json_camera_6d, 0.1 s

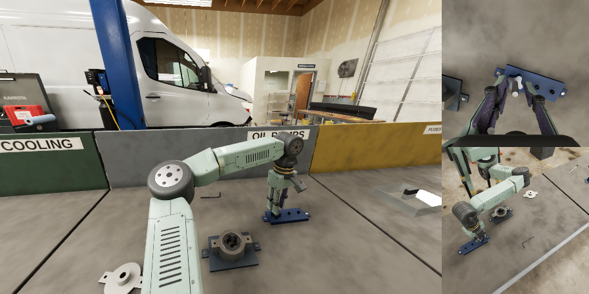R 213 220 555, 0 94 35, 90 -15 41, 34. Base. Camera 465, 0 -94 -35
{"arm": {"position": [0.213, 0.220, 0.555], "rotation": [-0.436, -0.314, 0.843, 0.900, -0.152, 0.409], "gripper": 0.034}, "base": [0.000, 0.000, 0.000]}

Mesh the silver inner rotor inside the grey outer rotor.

{"arm": {"position": [0.213, 0.219, 0.555], "rotation": [-0.436, -0.314, 0.844, 0.900, -0.153, 0.408], "gripper": 0.000}, "base": [0.000, 0.000, 0.000]}
